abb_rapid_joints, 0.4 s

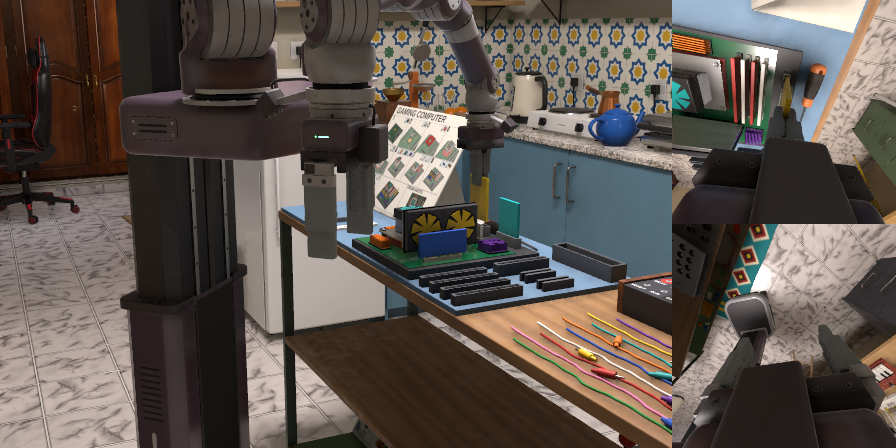R joints 39 0 54 100 0 27 -39, 290 -377 297, 0 0 -100, 0 -100 0, 94. L joints 75 70 15 53 0 42 60, 194 694 157, 0 1 -100, 71 70 1, 6. Torso joints 918. Base. Camera 608 -1157 512, -37 90 -24, 92 38 -1
T_ROB_R: MoveAbsJ [39.4,-0.5,54.0,100.0,0.1,26.6,-39.4], vmax, fine, tool0;
T_ROB_R: g_MoveTo 94.0;
T_ROB_L: MoveAbsJ [75.1,69.8,14.5,53.0,0.0,42.2,59.5], vmax, fine, tool0;
T_ROB_L: g_MoveTo 5.7;
Set_torso [917.6];
Set_base [0.0,0.0,0.0];

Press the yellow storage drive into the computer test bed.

T_ROB_R: MoveAbsJ [39.4,-0.5,54.0,100.1,0.0,26.6,-39.4], vmax, fine, tool0;
T_ROB_L: MoveAbsJ [75.2,70.2,14.4,52.7,-0.2,42.3,59.9], vmax, fine, tool0;
T_ROB_L: g_MoveTo 0.0;
